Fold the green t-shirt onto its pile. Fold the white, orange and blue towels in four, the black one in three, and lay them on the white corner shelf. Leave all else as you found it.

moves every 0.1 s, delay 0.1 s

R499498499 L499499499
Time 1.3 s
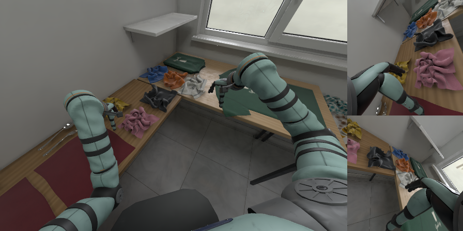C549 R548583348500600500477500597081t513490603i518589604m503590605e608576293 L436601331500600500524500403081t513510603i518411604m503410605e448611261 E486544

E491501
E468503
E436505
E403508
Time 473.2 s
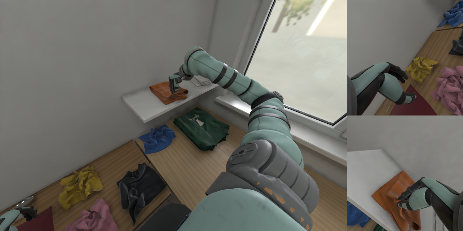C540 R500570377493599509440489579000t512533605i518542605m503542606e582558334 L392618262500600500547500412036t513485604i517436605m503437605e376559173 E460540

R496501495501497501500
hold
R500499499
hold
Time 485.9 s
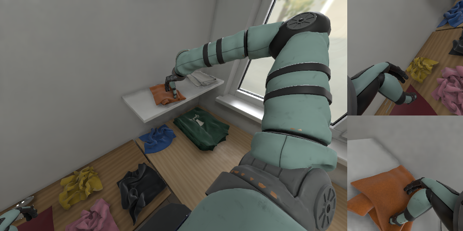C540 R497576385500600500450500587067t513500605i518579605m504579605e566508324 L392619262500600500547500412036t513485604i517436605m503437605e376559174 E460540

R505501505500496500500
R506500507500496500500i500499500
R506500508500495500500t499501500m499500500
R506501508500495500500t499504500m499499500
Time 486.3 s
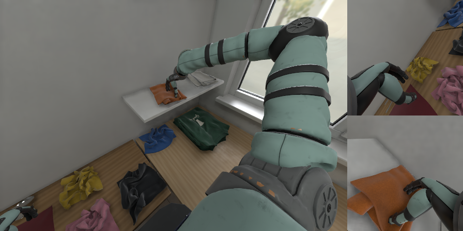C540 R498576387500600500445500584066t514499605i518578606m504578605e568510325 L392619263500600500547500411036t513485604i517436605m503437605e376559174 E460540

R506500507500495500500t499510501i500497501m500496500
R506500507500495500500t499511501i500495501m500496500
R505500507500496500500t499507500i500497500
R505501506500497500500t499502500i500499500m500499500
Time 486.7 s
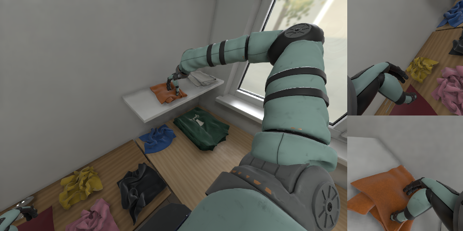C540 R500576390500600500439500579056t513506605i518575606m504575605e569512326 L392619262500600500547500411036t513485604i517436605m503437605e376559174 E460540

R504501504500497500500m500499500
hold
Rt499500499i499500499
Rt499499499
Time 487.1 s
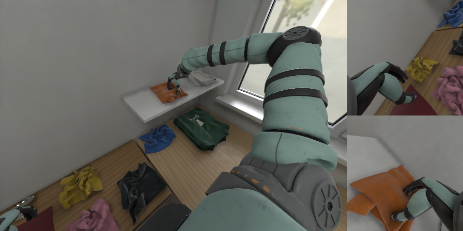C540 R501576391500600500436500577055t514506605i518575606m504574605e570513327 L392619262500600500547500412036t513485604i517436605m503437605e376559174 E460540

hold
R503500500t499502500i500499500m500497500
R503496500t499507500i500495500m500496500
R502492500t500513500i500492500m500494500
R502486500501501501500t500515499i500491500m500493500
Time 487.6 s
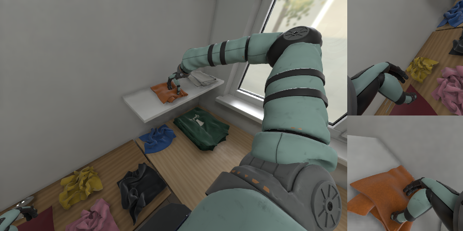C540 R501575391500600500436500577053t513507604i518573605m504572605e570513327 L392619262500600500547500411036t513485604i517436605m503437605e376559174 E460540

R503481500503503502500t501513498i500491499m500493499
R505481501505506503500t500511498i500491499m500492499
R507483503506508505500t500508498i500492499m500493499
R509486504507509505500t499495502i500499501m499498501
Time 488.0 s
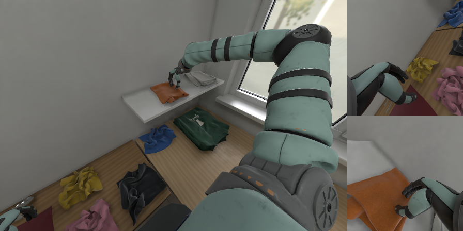C540 R502569392497600504440495580027t514523603i518562604m504564604e573512324 L392618262500600500547500411036t513485604i517436605m503437605e376559173 E460540

R509491504507510504500t499496502i500501501m499501501
R508495504506509503500t499493502m500500501
R504497502503505501500
Rt500497500
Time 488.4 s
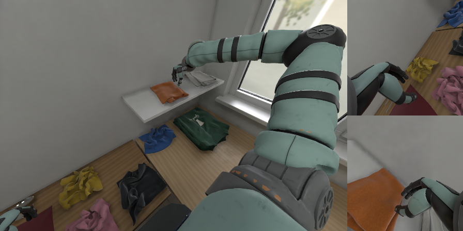C540 R505565395492599515453483587027t513521604i518560605m503561605e577513322 L392618262500600500547500411036t513485604i517436605m503437605e376559173 E460540

hold
hold
Re502505502
Re505511504
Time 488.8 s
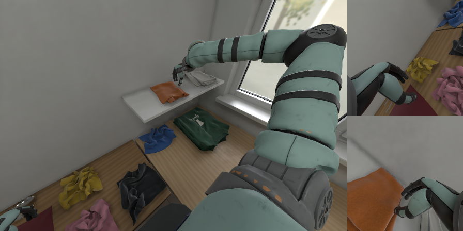C540 R506565395492599515454483587030t512518605i518560605m504560605e577512322 L392619262500600500547500411036t513485604i517436605m503437605e376559173 E460540

Re506513505
Re506513505
Re505512504
Re503509503
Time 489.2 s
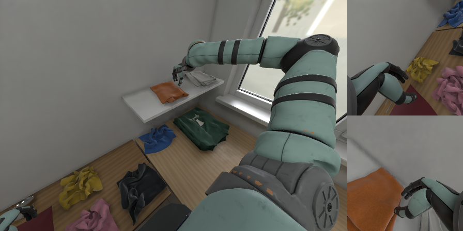C540 R505565395493599515454483587030t512518604i518560605m504560605e579518324 L392618262500600500547500411036t513485604i517436605m503437605e376559173 E460540

Re503509503
hold
hold
hold
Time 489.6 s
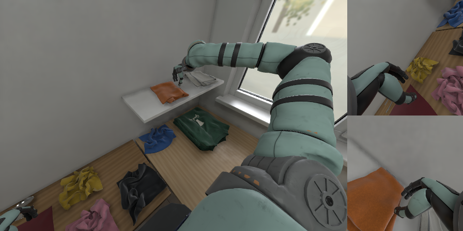C540 R506565395493599515454483587030t512518604i518560605m504560605e581521325 L392619262500600500547500411036t513485604i517436605m503437605e376559173 E460540

R505498503501502501500t500504500i500497500m500497500
R509497509503503501500t500505500i500495500m500495500
R513496513504505501500t500505500i500495500m500495500
R517495517505507502500t500505500i500495500m500495500e502497497
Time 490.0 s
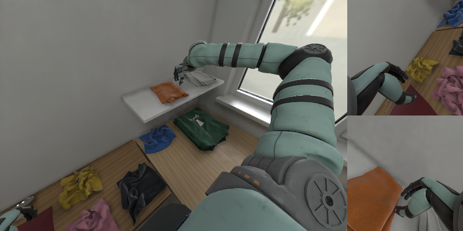C540 R507564397492598518456481588025t513521605i518558605m504558605e581522325 L392619262500600500547500411036t513485604i517436605m503437605e376559173 E460540

R520495522506508503500t500504500i500495500m500495500e501496497
R522496524506508503500t500504500i500495500m500495500e500498499
R523497526506509503500t500504500i500495500m500495500e499498500
R523497526507509502500t500505500i500495500m500495500
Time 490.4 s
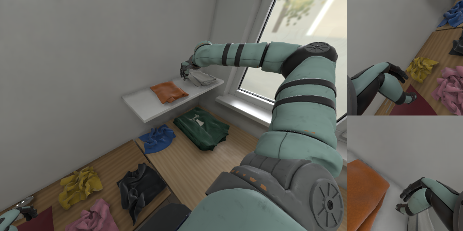C540 R516563407491596526467472590013t513526605i518552605m504552605e582520324 L392618262500600500547500412036t513485604i517436605m503437605e376559173 E460540

R523499526506510501500t500505500
R522500526505511501500t500502499i500498499m500499499
R521499527505511501500t501507498i500495498m500497499e485494505
R521500527505511500500t500501500i500499500m500499500
